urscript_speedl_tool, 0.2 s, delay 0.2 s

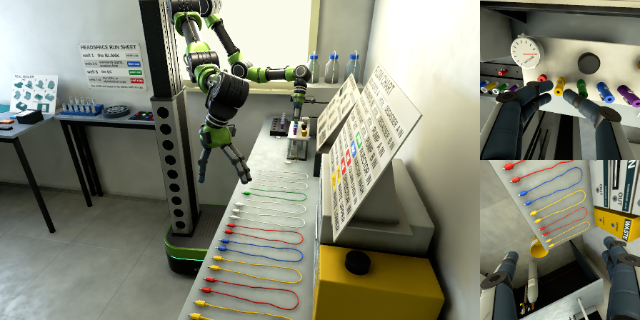R -62 434 719, 13 95 -29, 86 -26 -45, 126, tips 0 -75 146, 12 74 147, -12 74 147. L 277 590 1550, -5 99 15, -23 14 -96, 15, tips 0 13 142, 12 -19 145, -12 -20 147. Base. Camera 757, -2 47 88, 100 3 0

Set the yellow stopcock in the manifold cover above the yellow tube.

speedl(in_tool([0.000, 0.000, 0.000, 0.00, 0.00, 0.00]), a=5) # right
rq_move(0) # right
set_thumb([0.000, 0.000, 0.000]) # right
set_index([0.000, 0.000, 0.000]) # right
set_middle([0.000, 0.000, 0.000]) # right
speedl(in_tool([0.009, -0.052, -0.014, -0.40, 0.14, 0.01]), a=5) # left
rq_move(218) # left
set_thumb([0.000, -0.033, 0.007]) # left
set_index([0.000, 0.004, 0.005]) # left
set_middle([0.000, 0.000, 0.000]) # left
set_base([0.000, 0.000, 0.00])
